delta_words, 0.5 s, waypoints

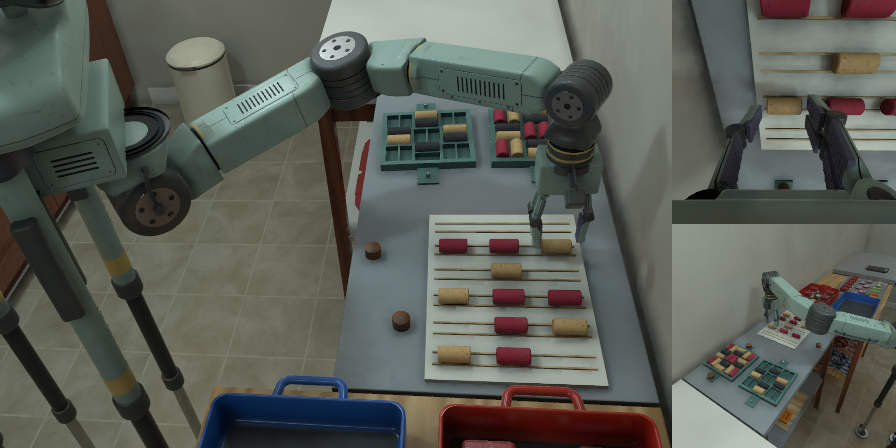R 265 742 775, 0 100 0, -99 0 12, 54. Base. Camera 795, -7 66 74, 99 11 0

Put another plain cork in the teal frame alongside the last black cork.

R down 9 away 1 B500500500
